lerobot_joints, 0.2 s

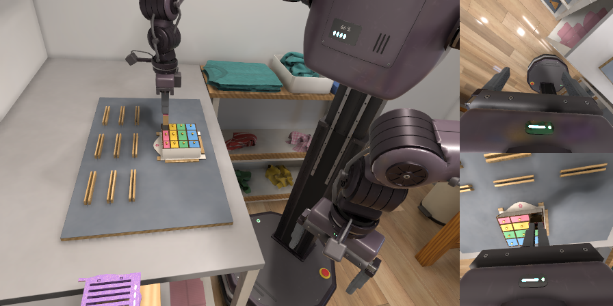R joints 83 94 -104 118 -70 -9 -30, 315 -414 121, 0 1 -100, -60 -80 0, 6. L joints 81 46 -102 110 -75 -12 153, 407 176 111, 0 0 -100, 0 -100 0, 110. Torso joints 806. Base. Camera 771 192 564, -63 -47 -62, -67 73 14
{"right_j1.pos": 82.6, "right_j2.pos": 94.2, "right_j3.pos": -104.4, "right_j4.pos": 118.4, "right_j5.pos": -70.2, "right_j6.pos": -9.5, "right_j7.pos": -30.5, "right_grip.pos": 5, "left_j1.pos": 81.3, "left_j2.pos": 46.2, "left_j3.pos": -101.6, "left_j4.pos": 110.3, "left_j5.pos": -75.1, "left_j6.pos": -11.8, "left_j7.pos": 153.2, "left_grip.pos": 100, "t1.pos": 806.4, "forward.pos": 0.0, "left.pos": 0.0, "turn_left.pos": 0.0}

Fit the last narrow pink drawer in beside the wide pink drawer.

{"right_j1.pos": 81.9, "right_j2.pos": 93.9, "right_j3.pos": -104.9, "right_j4.pos": 118.0, "right_j5.pos": -68.8, "right_j6.pos": -9.9, "right_j7.pos": -32.6, "right_grip.pos": 0, "left_j1.pos": 81.3, "left_j2.pos": 46.2, "left_j3.pos": -101.6, "left_j4.pos": 110.3, "left_j5.pos": -75.1, "left_j6.pos": -11.8, "left_j7.pos": 153.1, "left_grip.pos": 100, "t1.pos": 806.4, "forward.pos": 0.0, "left.pos": 0.0, "turn_left.pos": 0.0}
